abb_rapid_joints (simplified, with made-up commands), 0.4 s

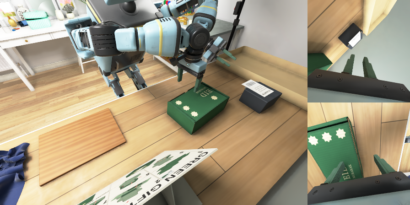R joints 139 6 -99 68 -73 88 -28, 581 0 119, -1 1 -100, -100 2 1, 88. L joints 163 38 -140 123 -155 67 57, 633 245 164, 93 14 -35, 23 50 83, 26. Torso joints 294. Base. Camera 888 -439 503, -57 44 -69, 63 77 -2
T_ROB_R: MoveAbsJ [138.6,5.9,-99.2,67.9,-73.0,88.2,-27.9], v10, fine, tool0;
T_ROB_R: g_MoveTo 87.8;
T_ROB_L: MoveAbsJ [162.7,38.1,-139.6,122.9,-154.7,67.3,56.8], v10, fine, tool0;
T_ROB_L: g_MoveTo 26.0;
Set_torso [293.8];
Set_base [0.0,0.0,0.0];

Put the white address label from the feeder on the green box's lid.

T_ROB_R: MoveAbsJ [139.7,5.7,-98.6,67.4,-72.3,89.5,-28.1], v40, fine, tool0;
T_ROB_L: MoveAbsJ [159.8,38.8,-138.5,118.5,-155.1,67.1,37.8], v80, fine, tool0;
T_ROB_L: g_MoveTo 27.9;
Set_base [0.2,0.1,0.0];
